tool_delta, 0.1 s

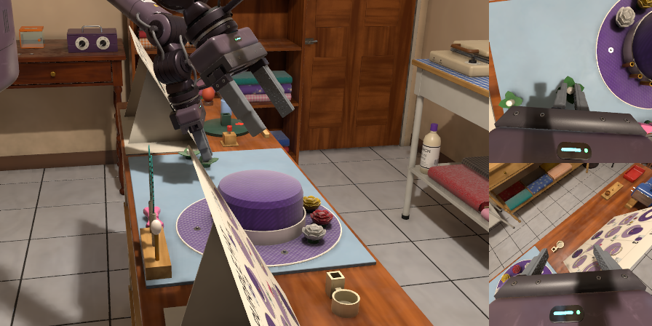R 39 232 782, 58 77 -28, -43 0 -90, 89. L -76 472 1284, 34 94 0, 0 0 -100, 13. Base. Camera 546, 1 36 93, 100 -2 0

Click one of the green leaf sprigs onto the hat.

R500500500 L537535511500500501493 B500500500
